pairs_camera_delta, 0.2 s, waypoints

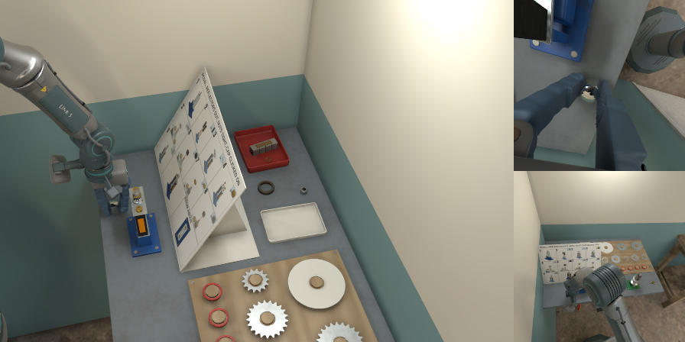R -372 95 1431, -4 68 73, -96 17 -21, 25. Base. Camera 1145, 4 -68 -73

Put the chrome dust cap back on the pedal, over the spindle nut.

position x=+1 y=-4 z=-4 rotation rx=+0.1 ry=+0.0 rz=-0.1 grip=-11 | base forward=+0 left=+0 turn_left=+0.0
